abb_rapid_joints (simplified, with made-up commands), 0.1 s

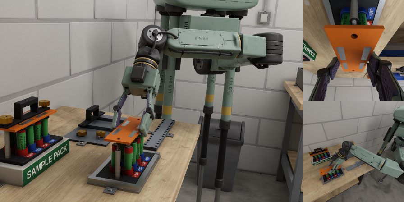R joints -14 104 87 100 115 73 110, 783 -367 913, 62 -26 -75, 38 92 0, 57. Torso joints 580. Base. Camera 1518 -432 1165, -96 15 -25, 14 99 6
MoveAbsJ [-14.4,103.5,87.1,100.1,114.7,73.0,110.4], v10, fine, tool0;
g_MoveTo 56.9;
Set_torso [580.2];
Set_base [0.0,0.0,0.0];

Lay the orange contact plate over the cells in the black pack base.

MoveAbsJ [-14.4,103.4,87.3,100.2,115.0,72.8,110.2], v20, fine, tool0;
g_MoveTo 47.4;
Set_base [0.0,0.1,0.0];
